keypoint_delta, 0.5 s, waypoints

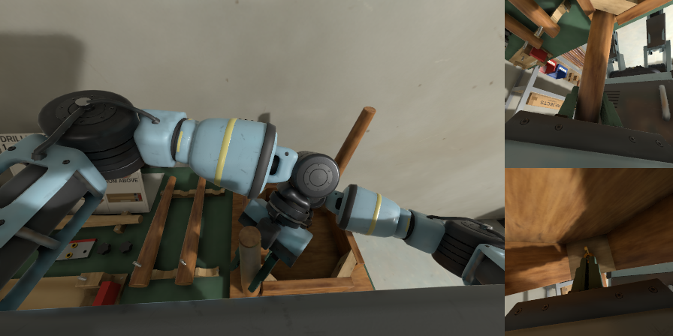R 50 534 140, -55 57 -61, 74 -1 -68, 3. L -12 360 71, -51 66 -56, 74 0 -67, 37. Base. Camera 613, 0 75 66, 100 0 0

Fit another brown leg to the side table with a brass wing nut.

R482499508530508481522500488 L498506499495502509509501495 B500500500
